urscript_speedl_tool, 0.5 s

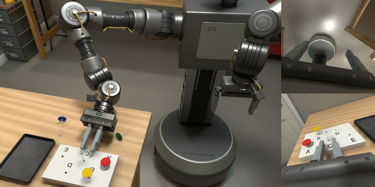R -166 607 445, -27 29 -92, -96 1 28, 22. L 303 546 551, 0 100 0, -100 0 9, 110. Camera 654, 0 65 76, 100 0 0

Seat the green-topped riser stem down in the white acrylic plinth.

speedl(in_tool([0.014, -0.040, -0.074, 0.02, -0.77, 0.24]), a=5) # right
rq_move(204) # right
speedl(in_tool([0.000, 0.000, 0.000, 0.00, 0.00, 0.00]), a=5) # left
rq_move(0) # left
